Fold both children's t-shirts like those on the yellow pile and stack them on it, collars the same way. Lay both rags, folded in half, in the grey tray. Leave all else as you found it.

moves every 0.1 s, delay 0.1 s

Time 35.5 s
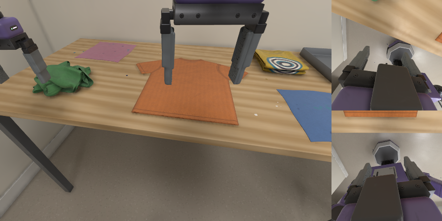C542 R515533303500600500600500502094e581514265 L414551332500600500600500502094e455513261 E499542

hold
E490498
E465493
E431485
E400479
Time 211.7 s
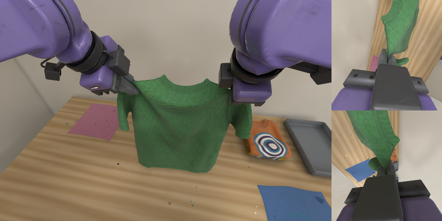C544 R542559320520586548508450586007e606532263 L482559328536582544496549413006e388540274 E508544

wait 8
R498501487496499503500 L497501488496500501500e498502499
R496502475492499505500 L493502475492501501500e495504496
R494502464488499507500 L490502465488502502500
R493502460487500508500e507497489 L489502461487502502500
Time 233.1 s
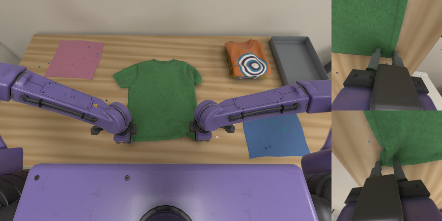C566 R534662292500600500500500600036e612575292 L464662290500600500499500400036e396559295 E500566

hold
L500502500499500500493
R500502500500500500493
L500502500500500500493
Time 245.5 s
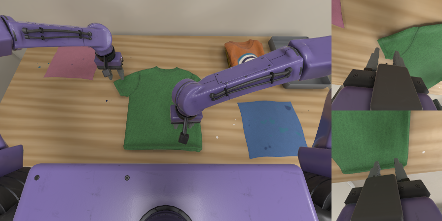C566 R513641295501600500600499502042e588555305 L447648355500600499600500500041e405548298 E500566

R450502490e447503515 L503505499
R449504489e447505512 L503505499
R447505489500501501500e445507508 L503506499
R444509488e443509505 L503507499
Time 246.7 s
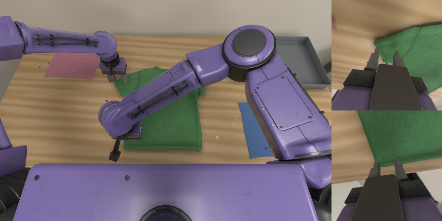C566 R468653285501600500600499499042e541565308 L449655354500600500600500500041e407551301 E500566

R495524499e492516498 L500517500
R497519499e495513498 L500515500e501507502
R499514500 L500512500
R500510500 L500508500
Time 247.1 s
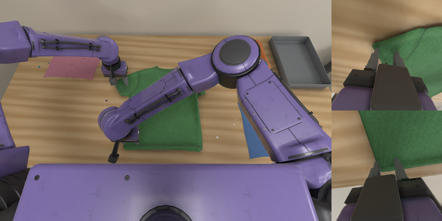C566 R466660285501600500600499500042e539570307 L449660354500600500600500500041e408554302 E500566

R500507500 L500507500
R500505500 L500505500
R500503500 L500504500
hold
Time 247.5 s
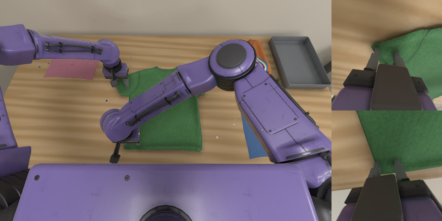C566 R466662285500600500600500499042e539571307 L449662354500600500600500500041e408555302 E500566

hold
hold
R500502500500500500495 L500502500500501500495
hold
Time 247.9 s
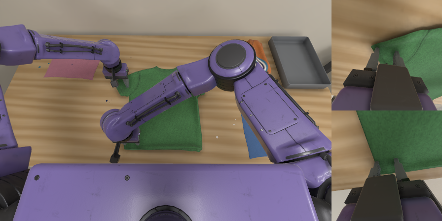C566 R466662285500600500600500499042e538571307 L449662354500600500600500500038e408555303 E500566

R500502500500500500495 L500502500500500500495
hold
R500502501500500500495 L500502500500500500495
hold
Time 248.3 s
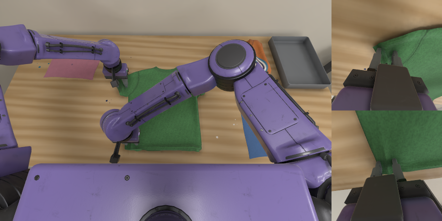C566 R466662285500600500600500499028e538571307 L449662354500600501600500499027e408555303 E500566

R500502501500500500495 L500502500500500500495
hold
R500502500500500500495 L500502500499500500495
hold
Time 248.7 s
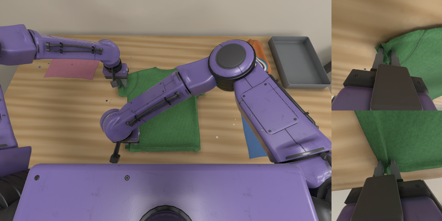C566 R466662285500600500600500499018e538571307 L449662354500600501600500499017e408555303 E500566

R500502500500500500495 L500502500500500500495
hold
R500502500500500500496 L500502499500500500496
hold
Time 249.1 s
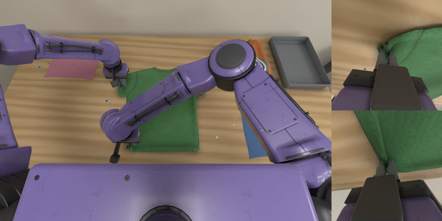C566 R466662285500600500600500499009e538571307 L449662354499600501600501499008e408555303 E500566

R501502501500500500497 L500502500500500500497
hold
R501502500500500500497
hold
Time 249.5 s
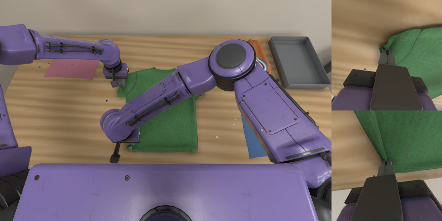C566 R466662285500600500600500499003e539571307 L449662354499600501600501499004e408555303 E500566

L499502500499500500497
hold
hold
R500502500500500500504 L500502500500500500504
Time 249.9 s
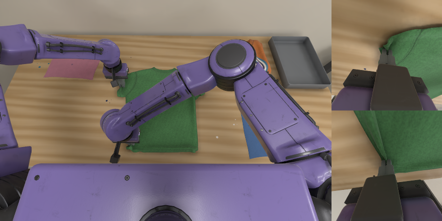C566 R466662285500600500600500499003e538571307 L449662354500600500600500499003e408555303 E500566

hold
hold
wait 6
R501499500500500501500 L501495500
R501496500500500502500 L502488499500500501500
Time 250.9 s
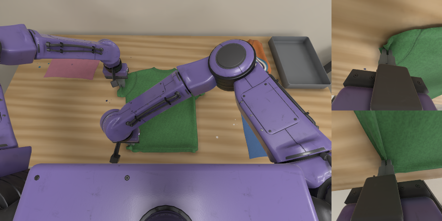C566 R466662285500600500600500499004e538571307 L449662354499600500600501499004e408555303 E500566

R501493500500500504500 L504482500500500502500
R501490500500500504500 L506479499500500503500
R502490500500500504500 L508479499500500504500e507487500
R502490500500500505500e512498504 L510479499500500504500e508487500
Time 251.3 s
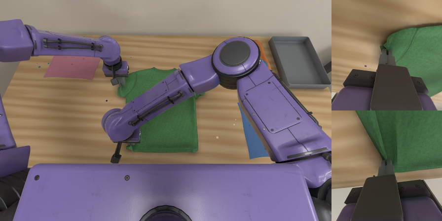C566 R467660285497600500600503499004e541569308 L450657354497600501600503499004e410550302 E500566

R502491500500500507500e517500505 L512479500500500505500e512488502
R502491500500500509500 L516479500500500506500
R504490500500500511500 L521478500500500507500
R505490500500500512500 L525477500500500508500
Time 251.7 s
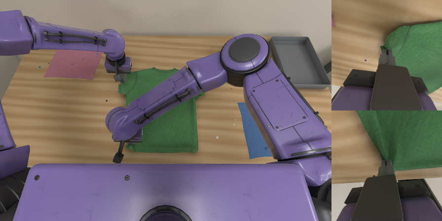C566 R467657285489599500599511500004e547569309 L454650354492600501600508499004e415546302 E500566

R506490500500500513500 L528478500500500508500
R506491500500500513500 L530480500500500508500
R506493500500500513500 L530484499500500508500
R506495500500500513500e532509502 L531489499500500508500e535497506
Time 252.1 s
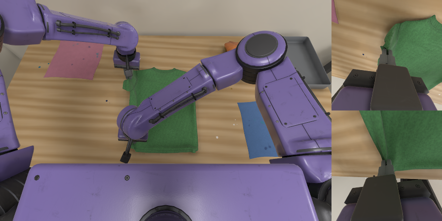C566 R469654285475597500597525499004e557569311 L463643354483599501599517499004e425541304 E500566

R507497499500500513500e532513501 L530494499500500509500e536502506
R506499499500500513500 L531500499500500509500
R506500499500500513500 L531503500500500509500
R506500499500500513500 L531506500500500509500
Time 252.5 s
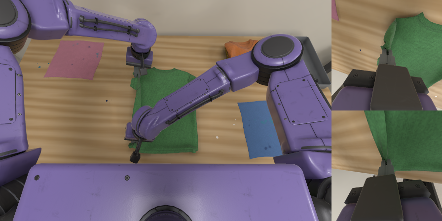C566 R471653285463593500593537499004e565571311 L471641354475597500597525500004e434542306 E500566

R506500499500500514500 L531509500500500509500
R506500500500500514500 L531510500500500509500
R505500500500500514500 L530511499501501509500
R505500500500500513500 L528512499501501509500
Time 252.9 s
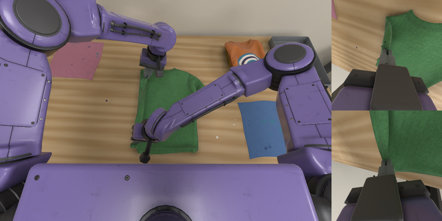C566 R473653285448586500586552499004e577578309 L483644354464593500593536500004e451547307 E500566

R504501500500500513500 L525514499501501509500
R504502500500500512500 L523516500500500508500e531530498
R504505500500500512500 L521519500500500507500e526534498
R504506500500500512500 L520522500500500506500e521540499
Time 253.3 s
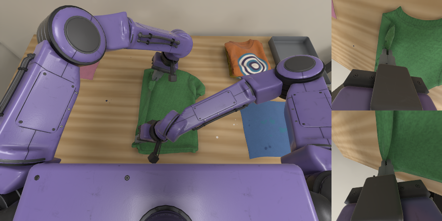C566 R474653285438578500578562499003e584583307 L490648354456590501590544499004e460553307 E500566

R503508500500500512500 L518524500501500506500e519542497
R503508499500500511500e516515488 L516524500501500506500e519544495
R503507499500500508500e515517487 L511518499
Re510512491
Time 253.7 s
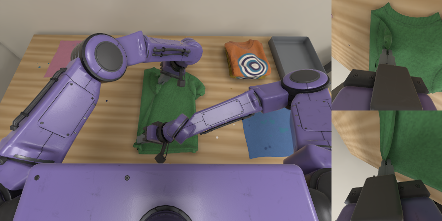C566 R475656285428570500570572499003e592589302 L496655354450587500587550499004e467567306 E500566

L502504500
hold
hold
hold
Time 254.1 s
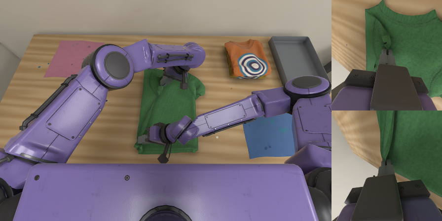C566 R476656285426567500567574499003e594592300 L498658354449586501586551500004e469571305 E500566

R502501500500500501500 L504500500500500498500
R504501500500500502500 L508501500500500496500e498502501
R505501500500500503500 L511501500500500495500e496504501
R506501500501500503500 L511501500500500495500e495504501
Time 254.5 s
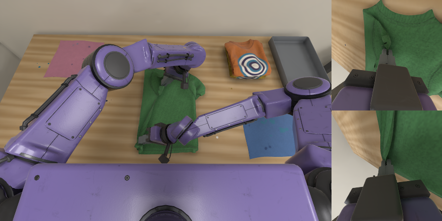C566 R476657285425566500566575499003e595593299 L499658354451587501587549499004e469571305 E500566

L508501500500500496500
hold
hold
hold
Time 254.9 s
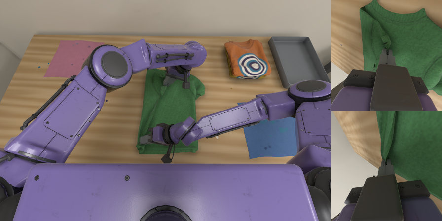C566 R478657285424565501565576500003e598594298 L501658354454589501589546499004e468572306 E500566

R500500500500500500527 L500500500500500500518
hold
hold
hold
L500500500500500499500
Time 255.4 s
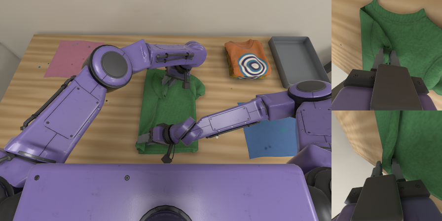C566 R478657285424565501565576500030e598594298 L501658354454589501589546499022e468572305 E500566

R503501499500500499500 L504502500500500497500
R506502499500500498500 L508503500500500494500
R510502499 L512504499500500491500
R513502499500500497500 L515504499500500490500
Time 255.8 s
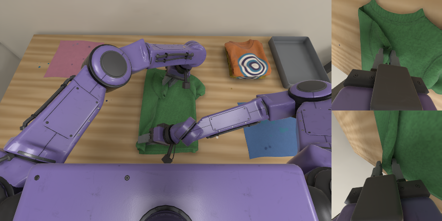C566 R478657285424565501565576500030e598593297 L502659354457590501590543500022e468572306 E500566

R515501499500500497500 L518503499500500489500
R517501499500500496500 L520502500500500489500
R520500498499500494500 L524501500499500487500
R522499498499500492500 L527500500499500485500
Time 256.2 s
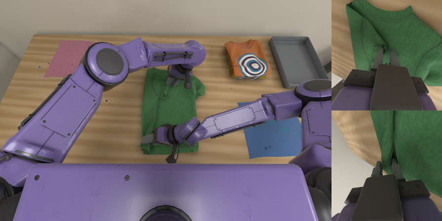C566 R484657284427568501568573500030e602590296 L509660354469595501595531499022e466572306 E500566

R525496498500500490500 L528499500500500484500
R526494498500499489500 L525497500500500484500e487498504
R528489500500499487500 L516491498500500487500
R529485502500500486500e500456506 L505484497500500490500
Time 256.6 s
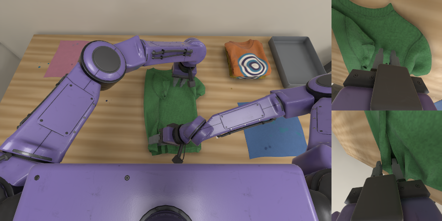C566 R492656284434575501575566500030e604581297 L517659353485599500599515499022e463571307 E500566

R529479504500500484500 L497474495500500493500
R530474506500500484500 L491466494500500495500
R531473508499500484500 L488461492500500496500
R532474510499500484500 L486461490500500496500e469469503
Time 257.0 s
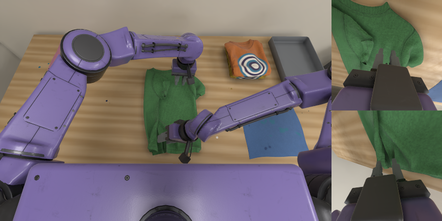C566 R500651285445584501584555500030e605569298 L517653352493600501600507499022e457565309 E500566

R534478514500500485500e508457487 L482466488
R537482517500500486500e513466482 L478471488499500498500
R540485523500500487500e518474478 L471474487499500498500
R543487527499500487500e520479476 L465476485
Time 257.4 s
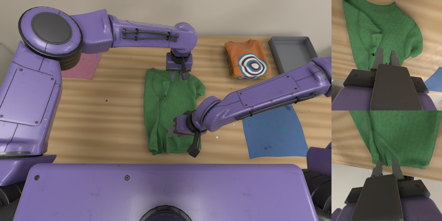C566 R511643289460592501592540500030e607554295 L512641349496600501600504499022e446555310 E500566

R544487532499500488500 L460477483
R544488535499500488500 L457479481499500499500
R542489538500500488500 L457481481
R539491540500500487500 L459483479499500499500e455483485
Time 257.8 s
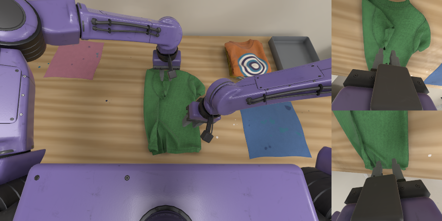C566 R526639300474596500596526499030e615548285 L498633343499600501600501499022e429544306 E500566

R533493541500500487500 L465486478
R527496541500500488500e491493506 L470489478
R521498541500500490500e490495509 L478492477500500500500
R516500540500500492500e490499511 L483494476
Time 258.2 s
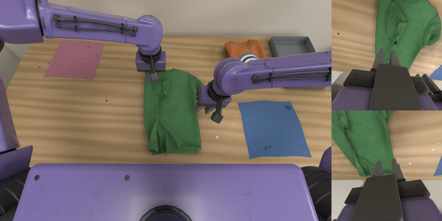C566 R536637311485599500599515499030e614545284 L488629337500600501600500499022e419541302 E500566

R512502540 L488496474
R510503540500500496500 L490496473499500500500
R508504541501500496500 L492496471
R508506541501500496500 L492496470e487493490
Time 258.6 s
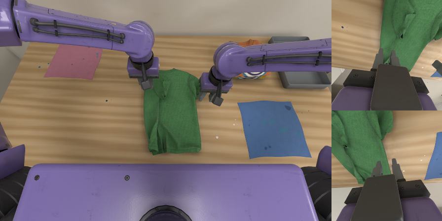C566 R540637324492600499600508499030e611545288 L484627329500600501600500499022e413538298 E500566

R506508542501500496500 L493497468e488494490
R505510543500500496500 L494498467e489494491
R504511544500500496500 L496499465e492493491
R503512542500500496500 L497499466e494492492
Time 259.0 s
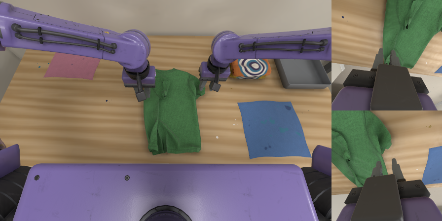C566 R543640339497600500600503499030e603547295 L481626318500600501600500499022e408535294 E500566

R501509531 L498500475e496495494
L499499486
hold
hold
